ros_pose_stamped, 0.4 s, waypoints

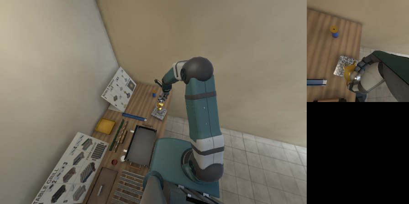R 483 252 279, -50 35 -80, 65 -46 -60, 38, tips 15 21 125, 21 73 125, 4 73 125. Camera 6 190 1026, 51 13 -85, 26 -97 0
pose: {position: {x: 0.4835, y: 0.2524, z: 0.2795}, orientation: {x: -0.842, y: -0.435, z: 0.149, w: 0.282}}
gripper: {position: 0.0375}
thumb: {thumb_x: 0.0152, thumb_y: 0.0205, thumb_z: 0.1247}
index: {index_x: 0.0207, index_y: 0.0732, index_z: 0.1254}
middle: {middle_x: 0.0039, middle_y: 0.0729, middle_z: 0.1252}

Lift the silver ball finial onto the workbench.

pose: {position: {x: 0.4820, y: 0.2507, z: 0.2793}, orientation: {x: -0.947, y: -0.046, z: 0.015, w: 0.317}}
gripper: {position: 0.0386}
thumb: {thumb_x: 0.0155, thumb_y: 0.0200, thumb_z: 0.1247}
index: {index_x: 0.0207, index_y: 0.0731, index_z: 0.1254}
middle: {middle_x: 0.0038, middle_y: 0.0733, middle_z: 0.1252}
